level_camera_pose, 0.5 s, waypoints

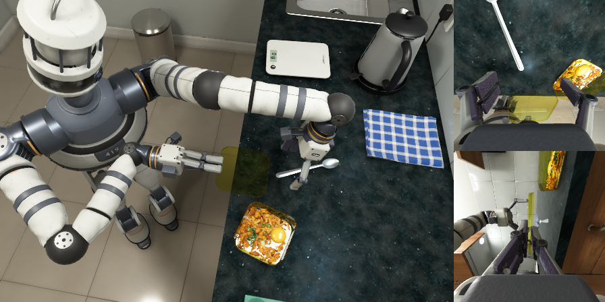R -25 782 421, 99 0 -15, 0 100 0, 5. L 173 776 415, -27 96 -8, -1 -9 -100, 110. Camera 1766, 0 86 51, 100 0 0
R494695355599500485500600500005 L543694354473596492499491400110

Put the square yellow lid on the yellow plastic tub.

R496694332592497461502600499001 L545703335466592479538493408110
